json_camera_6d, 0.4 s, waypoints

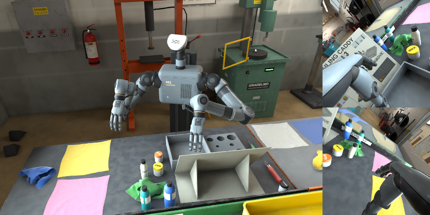R -234 92 1381, 4 86 50, -21 50 -84, 96, tips 17 -13 122, 29 106 123, 6 107 125, -18 107 121. L 177 184 1252, 4 86 50, 21 -50 84, 96, tips 17 13 122, 29 -106 123, 6 -107 125, -18 -107 121. Base. Camera 1782, -4 -87 -50
{"right": {"position": [-0.234, 0.092, 1.381], "rotation": [0.976, 0.076, -0.202, -0.213, 0.500, -0.840], "gripper": 0.096, "thumb": [0.017, -0.013, 0.122], "index": [0.029, 0.106, 0.123], "middle": [0.006, 0.107, 0.125], "ring": [-0.018, 0.107, 0.121]}, "left": {"position": [0.177, 0.184, 1.252], "rotation": [-0.976, -0.076, 0.202, 0.213, -0.500, 0.839], "gripper": 0.096, "thumb": [0.017, 0.013, 0.122], "index": [0.029, -0.106, 0.123], "middle": [0.006, -0.107, 0.125], "ring": [-0.018, -0.107, 0.121]}, "base": [0.000, 0.000, 0.000]}

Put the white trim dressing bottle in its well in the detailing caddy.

{"right": {"position": [-0.233, 0.090, 1.382], "rotation": [0.976, 0.076, -0.202, -0.213, 0.496, -0.842], "gripper": 0.096, "thumb": [0.017, -0.013, 0.122], "index": [0.029, 0.106, 0.124], "middle": [0.006, 0.107, 0.125], "ring": [-0.018, 0.107, 0.121]}, "left": {"position": [0.179, 0.181, 1.253], "rotation": [-0.976, -0.076, 0.202, 0.213, -0.496, 0.842], "gripper": 0.096, "thumb": [0.017, 0.013, 0.122], "index": [0.029, -0.106, 0.123], "middle": [0.006, -0.107, 0.125], "ring": [-0.018, -0.107, 0.121]}, "base": [-0.001, 0.000, 0.118]}
